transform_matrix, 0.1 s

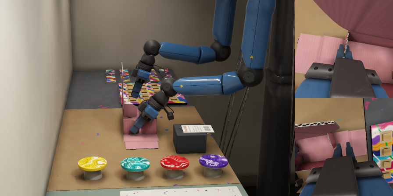R 486 -173 97, 34 -1 -94, -3 -100 0, 17. L 510 75 26, 64 -3 -77, -4 -100 0, 7. Base. Camera 651 1876 717, -10 -95 -30, -99 11 0
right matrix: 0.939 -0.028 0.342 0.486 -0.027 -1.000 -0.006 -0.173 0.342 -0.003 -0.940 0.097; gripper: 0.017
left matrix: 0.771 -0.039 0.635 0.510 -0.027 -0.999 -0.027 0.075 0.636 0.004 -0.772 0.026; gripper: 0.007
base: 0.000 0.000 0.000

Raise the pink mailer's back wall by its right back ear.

right matrix: 0.979 -0.038 0.199 0.482 -0.037 -0.999 -0.007 -0.226 0.199 0.000 -0.980 0.090; gripper: 0.000
left matrix: 0.768 -0.040 0.640 0.510 -0.031 -0.999 -0.026 0.087 0.640 0.001 -0.768 0.022; gripper: 0.000
base: 0.000 0.000 0.001
